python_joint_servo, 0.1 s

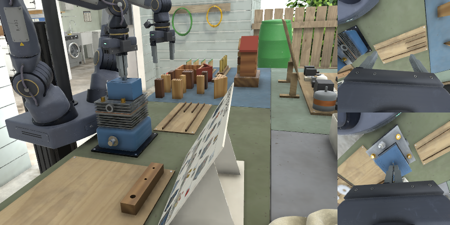R joints -30 16 14 107 -19 73 73, 324 -34 272, -1 0 -100, 35 94 0, 3. L joints -28 -5 -22 114 -23 75 -4, 326 263 274, 0 0 -100, 30 96 0, 92. Torso joints 524. Base. Camera 926 -806 462, -45 82 -34, 88 47 -5
right.servo_j([-0.523, 0.280, 0.241, 1.873, -0.330, 1.266, 1.268])
right.gripper.move(0.003)
left.servo_j([-0.491, -0.093, -0.383, 1.985, -0.395, 1.306, -0.073])
left.gripper.move(0.092)
torso.move(0.524)
base.move(0.000, 0.000, 0.000)

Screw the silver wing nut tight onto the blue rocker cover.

right.servo_j([-0.583, 0.275, 0.169, 1.877, -0.317, 1.254, 1.731])
right.gripper.move(0.000)
